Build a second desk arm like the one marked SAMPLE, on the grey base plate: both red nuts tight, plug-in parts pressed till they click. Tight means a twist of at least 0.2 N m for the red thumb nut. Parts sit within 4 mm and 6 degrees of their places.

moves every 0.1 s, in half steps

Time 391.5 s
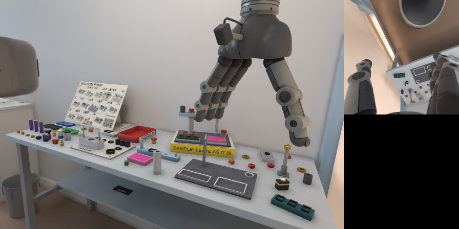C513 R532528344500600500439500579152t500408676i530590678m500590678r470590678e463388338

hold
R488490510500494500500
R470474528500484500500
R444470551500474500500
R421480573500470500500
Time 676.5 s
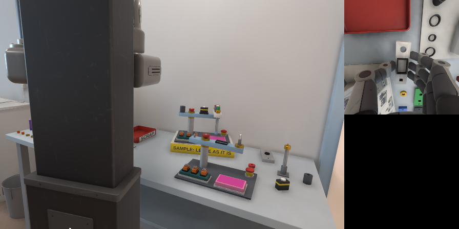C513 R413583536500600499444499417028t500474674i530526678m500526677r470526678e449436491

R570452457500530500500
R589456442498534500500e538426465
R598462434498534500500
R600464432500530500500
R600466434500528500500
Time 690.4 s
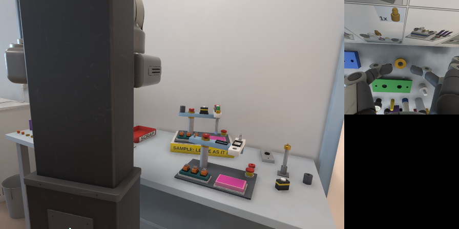C513 R369596558503600499589497454041t500466658i530624658m500531660r470622659e401480479

R500530500t500503499i500499500m500497499r500502499
R500516500t500504500i500501499m500497501r500502498
R500508500t500512500m500489500
Rt500512500m500489500
Rt500510500m500488500
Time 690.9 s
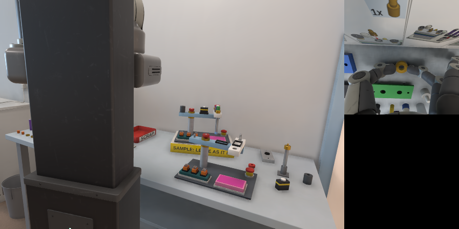C513 R369601558502600499589497454024t500475658i530623659m500523660r470622659e402485479

Rt500497499i500502498m500499499
Rt500498498i500499501m500497497r500499500
Ri500497502r500498502
Rt500503499i500497503m500494498r500498502
Rm500496499
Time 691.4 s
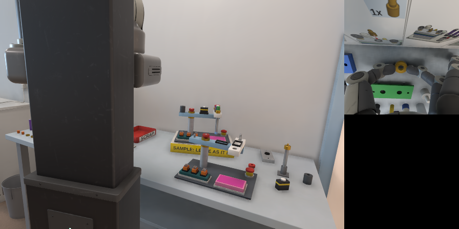C513 R369601558502600499589497454024t500474657i530620661m500521659r470619662e402485479

R500498500i500495504r500499500
R500498500i500497503m500496499
R500496500t500503499r500499501
R500496500r500495503
R500490500t500503499i500501499m500496499
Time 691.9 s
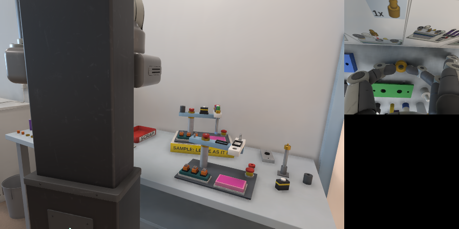C513 R369600558502600499589497454022t500475657i530615665m500520659r470614665e402484479

R502480500t500504499i500502498m500495499r500497502
R500458500i500501499m500494498r500497502
R500442500t500505498i500501499m500493497r500496503
R500458500t500506498i500501499m500492497r500493504
R502486498t500506497i500501499m500491496r500493504
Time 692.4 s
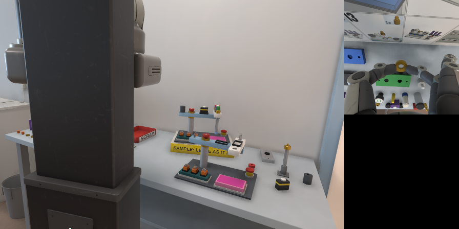C513 R369590558502600499589498454021t500475658i530612668m500520660r470609669e400473479

Rt500507497i500501499m500490496r500494504
Ri500501499m500489495r500494503
R504496497t500508496i500501499m500488494r500494503
R522486488i500501499m500487494r500494503
R544474474
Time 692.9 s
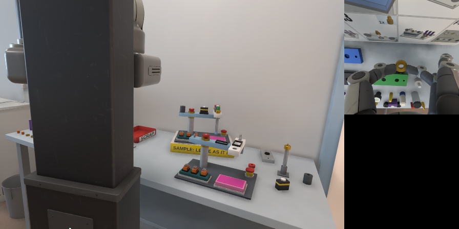C513 R373589556502600499589497454021t500476658i530605672m500520661r470599674e399470478

R564468458i500503498r500496502
R576472450
R586476444498502500500
R595476439
R600474436498502498500
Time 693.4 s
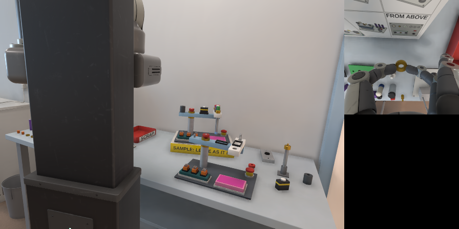C513 R396581541501600499588499453021t500476658i530605672m500520661r470596676e402443474

R602474435e542422495
R602476435
R604478435498502498500
R602478435
R602476435
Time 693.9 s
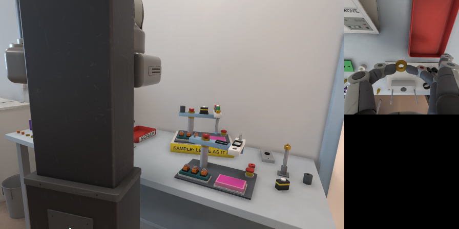C513 R425575523502600499588498452021t500476658i530606672m500520661r470596676e416423473

R602476435
R600478436498502500500
R602478435
R602478435498502498500
R602478435
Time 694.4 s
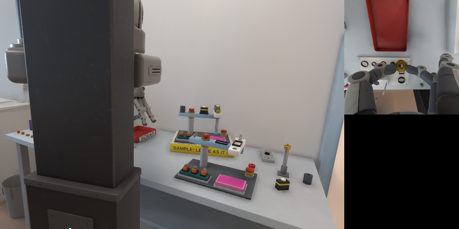C513 R453568505502600499587498451021t500476658i530606672m500520661r470596676e437409472

R600478434
R600480434500502500500
R602480433
R600478434498502500500
R600478434
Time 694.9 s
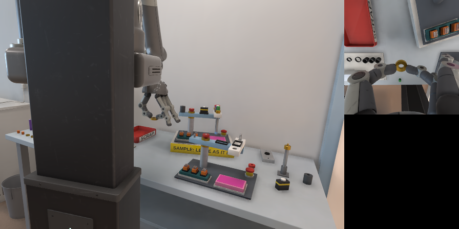C513 R482562487501600499587498450021t500476658i530606672m500520661r470596676e462399466

R600480434
R600482432
R600480432498502498500
R600480432
R598482432500502500500e568488447
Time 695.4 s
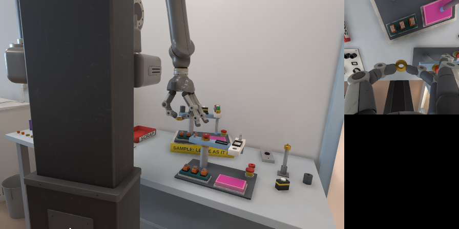C513 R510557468502600499586498450021t500476658i530606672m500520661r470596676e483394454

R600482432500502500500e566490446
R599482430e554492450
R597482430e549496453
R597484430498502498500e545500456
R597486430e545504457
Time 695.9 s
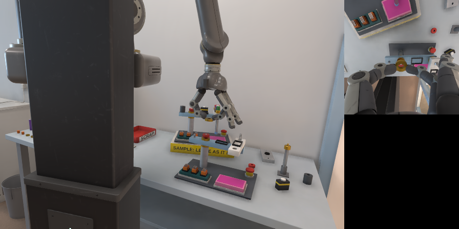C513 R538552448502600498586498449021t500476658i530606672m500520661r470596676e499392439

R599490430e546508461
R599492430500502500500e548514463
R585504438
R559520455500502498500
R534524476
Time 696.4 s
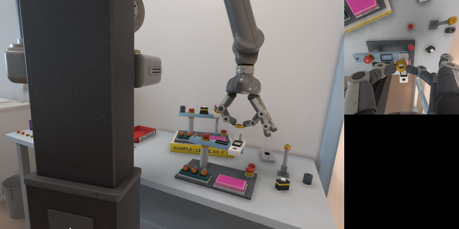C513 R560554432501600499585498447021t500476658i530606672m500520661r470596676e513396429

R513520492
R500512500
hold
R498502502
hold
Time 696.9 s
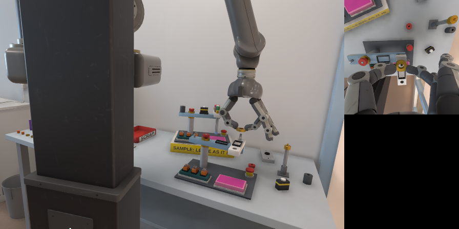C513 R561556432502600498585497447021t500476658i530606672m500520661r470596676e516398429

R500500500
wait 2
R500498498
R497498494500502500500
R496500490
R499504494
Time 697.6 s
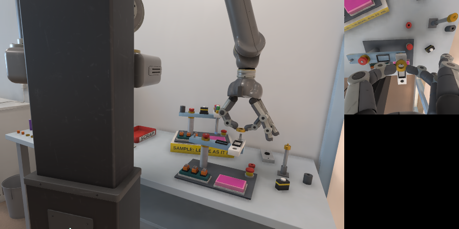C513 R560556430502600498584497447021t500476658i530606672m500520661r470596676e516398429

R500508498
R500510500
R500510500
R500510500
R500510500
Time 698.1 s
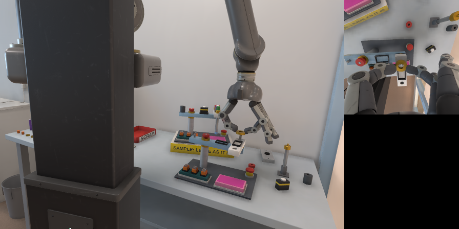C513 R560559430502600498585497447021t500476658i530606672m500520661r470596676e518400429

R500510500
R500510500
R500510500
R500512500
R498512500t500508497i500502499m500486493r500499501
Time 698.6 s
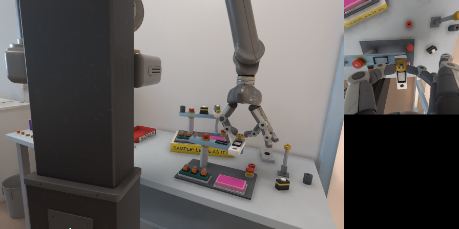C513 R560562430502600498585497447021t500476658i530606672m500520661r470596676e521402429

R498510500
R500508500
R500508500
R500506500
hold
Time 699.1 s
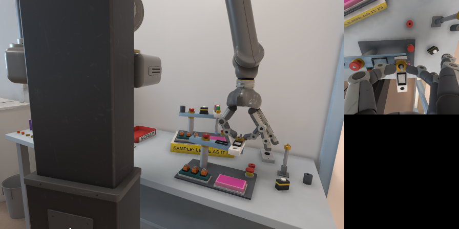C513 R560564430502600498585497447021t500475659i530608671m500520661r470595676e522403430

hold
R500500500t500506497m500491495
Rt500502499m500497499
R500498500t500499500m500501500
R500496500t500497500m500502500
R500488500t500496500m500504500
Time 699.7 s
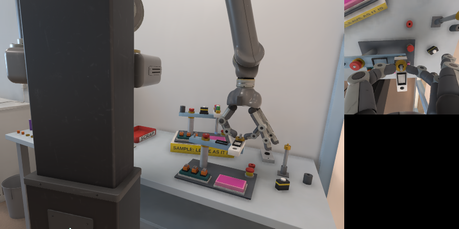C513 R560563430502600498585497447023t500474659i530608671m500521661r470595677e522403429

R498480500t500493500i500504497m500508500r500507496
R498468500t500492500i500509494m500510500r500517491
R503458508i500513490r500520488
R512462534498494502500i500512490m500505499r500519487
R520476557498488502500t500499499i500509493
